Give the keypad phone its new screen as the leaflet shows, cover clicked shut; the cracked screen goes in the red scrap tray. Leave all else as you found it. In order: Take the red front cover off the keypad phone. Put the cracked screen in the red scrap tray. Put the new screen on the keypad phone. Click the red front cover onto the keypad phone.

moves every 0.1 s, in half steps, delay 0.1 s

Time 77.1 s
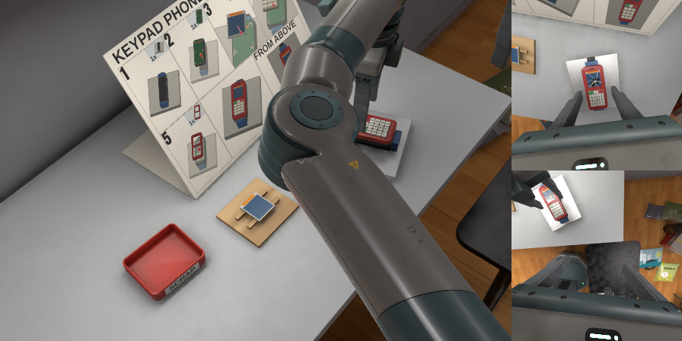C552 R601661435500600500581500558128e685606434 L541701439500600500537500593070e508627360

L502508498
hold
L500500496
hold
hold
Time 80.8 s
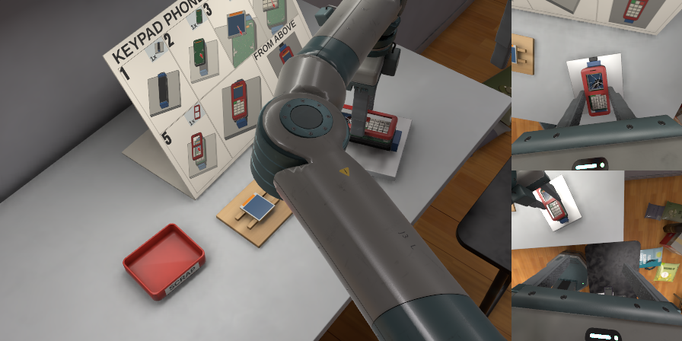C552 R601661435500600500581500558128e685606434 L540702437500600500536500593055e505629359

L486486398
L485496385
L486502382
L489522392
L492552412e452522460
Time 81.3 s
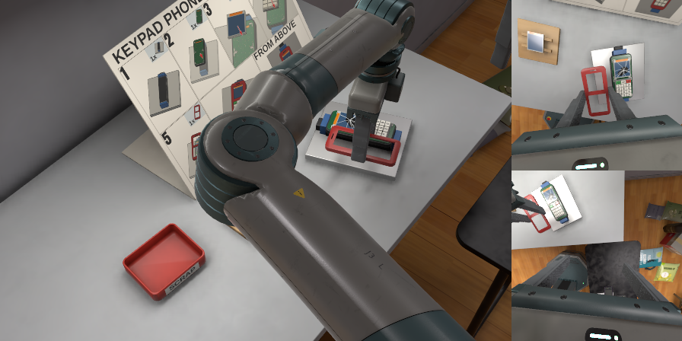C552 R601661435500600500581500558128e685607434 L537699417499600501536499593055e489624347

L495574439
L498576468
L500564484
L499544494
L500528496
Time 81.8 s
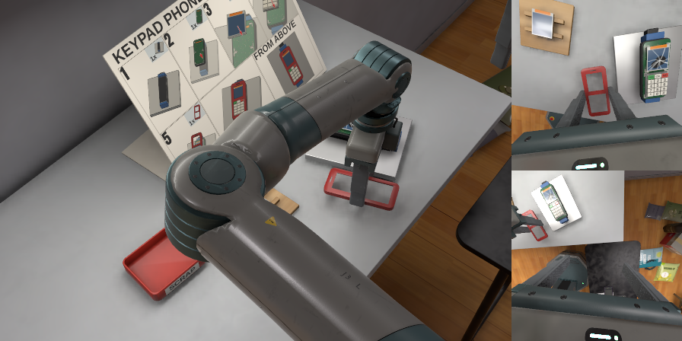C552 R601661435500600500581500558128e685607434 L536713405500600500536500593055e482630341

L500516498
hold
hold
hold
hold
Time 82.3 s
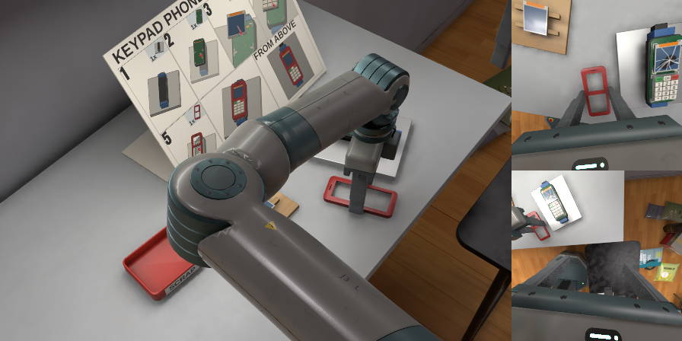C552 R601661435500600500581500558128e685607434 L536717405500600500536500593055e482633341

L498498498500500500513
hold
hold
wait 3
L500494496
L500484496
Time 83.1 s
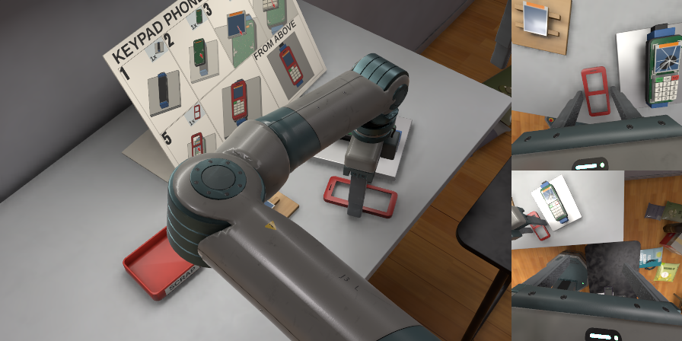C552 R601661435500600500581500558128e685606434 L536717405500600500536500593068e482633341

L500464498
L500442498
L499426512e508460503
L498414534e522452515
L496426564
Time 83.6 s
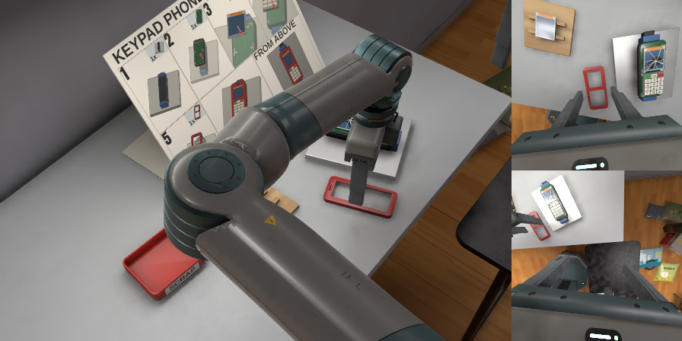C552 R601661435500600500581500558128e685606434 L536707406500600500536500593068e482629341

L493452590
L491478608
L490492618
L491498612
L493500596
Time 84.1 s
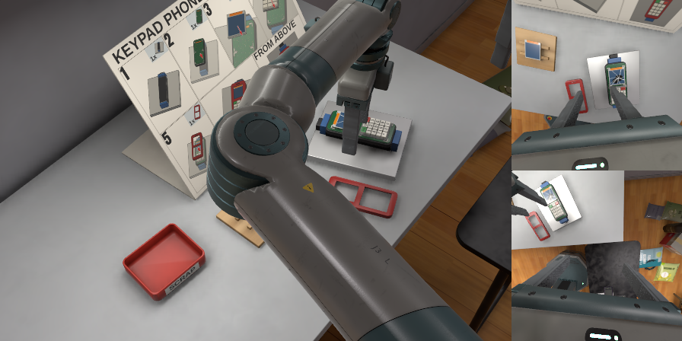C552 R601661435500600500581500558128e685606434 L535699428500600499536501593068e494625351

L494504570
L497510544
L497514522
L497514508
hold
